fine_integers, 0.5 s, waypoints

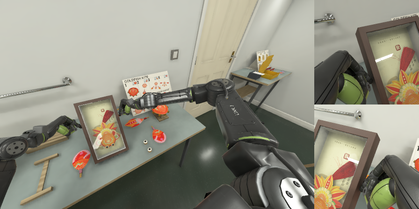R 603 -63 191, 14 59 -80, 94 18 30, 0, tips 21 44 80, 19 38 120, 6 43 75, -10 40 66, -22 39 59. L 595 139 192, 18 -58 -79, -94 13 -31, 0, tips 21 -44 80, 17 -47 124, 6 -43 74, -10 -40 66, -22 -38 60. Base. Camera 101 -41 604, 70 -37 -60, -47 -88 0
60330,-6270,19099,-16582,-22034,-8555,0,2087,4381,8036,1909,3757,12011,632,4313,7474,-1011,4013,6581,-2199,3864,5943,59501,13863,19190,17240,-21681,8803,0,2117,-4397,8038,1729,-4721,12427,584,-4325,7443,-1020,-4039,6631,-2191,-3840,5970,0,0,0

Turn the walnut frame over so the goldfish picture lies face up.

62275,-5502,13710,-16499,-22019,-8647,0,2128,4375,7990,1844,4059,12116,592,4262,7532,-1014,4013,6572,-2189,3867,5935,61467,13380,13783,17154,-21669,8912,0,2126,-4462,8046,1632,-5604,12621,582,-4325,7435,-1018,-4065,6631,-2179,-3842,5961,0,-3,-1
